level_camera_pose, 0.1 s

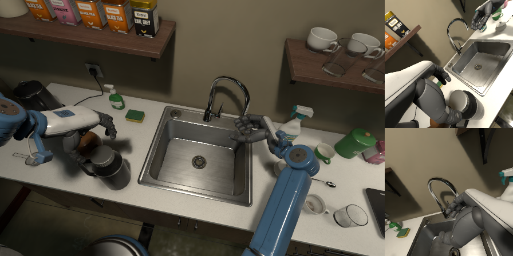R 218 621 456, -77 55 34, 42 3 91, 58, tips 21 27 177, 30 106 178, 6 106 178, -18 107 173, -39 110 155. L -290 554 321, 0 100 0, -53 0 -85, 98, tips 21 -7 177, 33 -126 178, 9 -126 178, -14 -57 94, -30 -55 84. Camera 1775, 5 81 59, 100 -6 0
R555655364423555534542503591058t500500500i500500500m500500500r500500500l500500500 L427639330500600500447500415098t500500500i500500500m500500500r500500500l500500500

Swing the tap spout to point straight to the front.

R565651372430558542552502585058m500501500 Lt500501500i500499500l500499500
